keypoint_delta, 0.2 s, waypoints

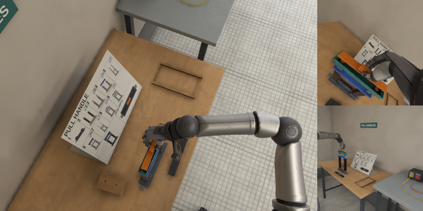R -10 1017 257, -8 97 -23, -93 1 36, 11, tips 13 27 105, 18 50 105, 4 51 105, -8 34 55. Base. Camera 1349, 1 93 37, 100 -1 0

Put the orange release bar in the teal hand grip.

R499504500491499503512500495t501513496i499492497m500497499r500500500 B500500500
